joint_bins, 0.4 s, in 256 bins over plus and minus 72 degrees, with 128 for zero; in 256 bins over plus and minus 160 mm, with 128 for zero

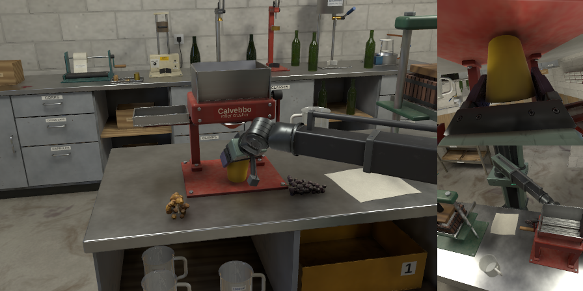R joints -49 145 145 -34 -50 46, 638 558 86, 74 20 -64, -26 96 0, 73. Torso joints 592. Base. Camera -434 770 515, 93 -14 -34, -15 -99 -3

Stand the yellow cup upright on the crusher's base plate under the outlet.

128 135 135 132 125 126 191 128 128 128 128
